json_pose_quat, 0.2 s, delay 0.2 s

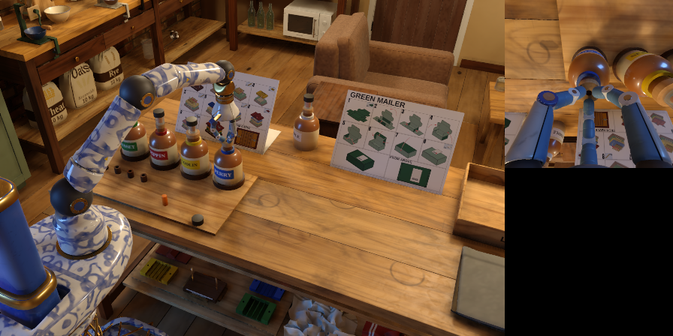R 601 -202 202, 1 -1 -100, 47 88 -1, 12, tips 0 -14 146, 12 8 146, -13 7 146. Base. Camera -624 -884 1118, 72 34 -60, 43 -90 0
{"arm": {"position": [0.601, -0.202, 0.202], "rotation": [0.006, 0.245, 0.970, -0.004], "gripper": 0.012, "thumb": [0.000, -0.014, 0.146], "index": [0.012, 0.008, 0.146], "middle": [-0.013, 0.007, 0.146]}, "base": [0.000, 0.000, 0.000]}

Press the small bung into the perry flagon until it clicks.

{"arm": {"position": [0.602, -0.202, 0.205], "rotation": [0.001, 0.245, 0.969, -0.002], "gripper": 0.000, "thumb": [0.000, -0.005, 0.142], "index": [0.000, 0.000, 0.139], "middle": [-0.001, 0.000, 0.140]}}
